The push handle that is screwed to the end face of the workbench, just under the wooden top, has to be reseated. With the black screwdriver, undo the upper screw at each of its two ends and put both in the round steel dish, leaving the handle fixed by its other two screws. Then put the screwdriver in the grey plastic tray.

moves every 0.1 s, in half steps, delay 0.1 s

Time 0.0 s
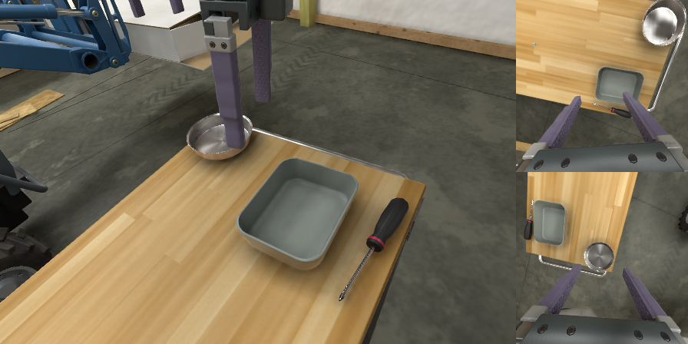C544 R453540385504599488412509546080e427501438 L491552319491600498530505595080e548512331

hold
R502502498498498498500 L504504501500496502500
R507504495495494493500 L512510502500492502500
R509504495495494493500e492502511 L512512502500492502500
Le511502506
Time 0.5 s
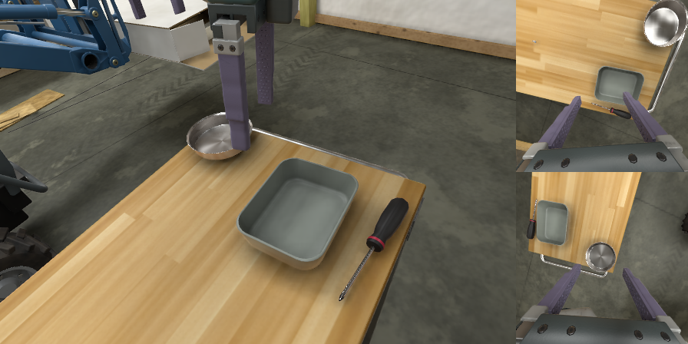C544 R454540384507599486411512543080e427502438 L493553319490599497527505596080e550511331

L502502500e502518502
Le494524499
L500500500e492532501
Le484538500
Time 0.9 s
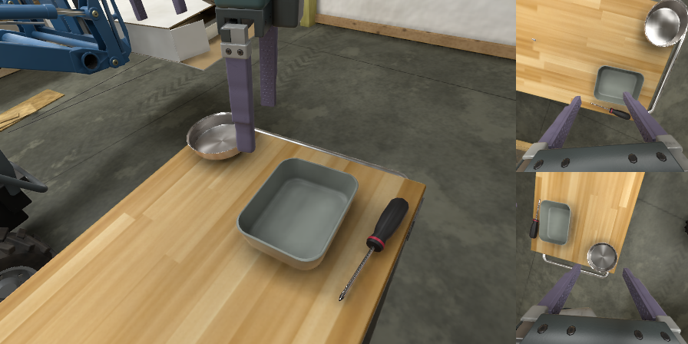C544 R454541384507599486411513543080e427501439 L493554319490599497526505596080e551512332

R502502498499498496472 L506506501500496502476e497520504
R507506495495494491500 L512512502499490504500e529492510
R511504491491492489500 L518516502499488504500e541482513
R513506490489490489500 L520518503499486504500e534494515
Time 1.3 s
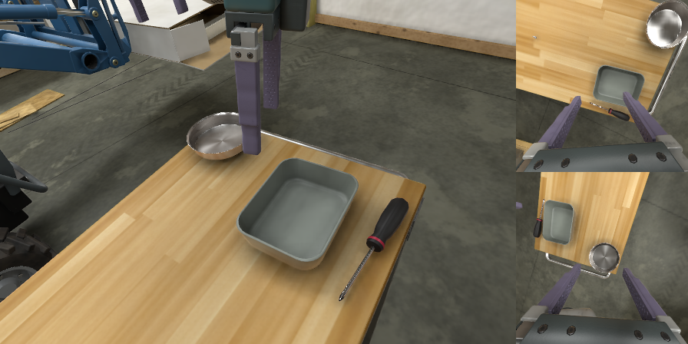C544 R455541383511598484410517540079e426502439 L495555319488599497522506597079e552516333

R513506490489490489500 L520520503499486504500e520526515
R515506490488488484500 L524524503499482506500
R527510481479482475500 L541542508498470512500e528598550
R536514474468476466500 L563562508498454516500e552602582
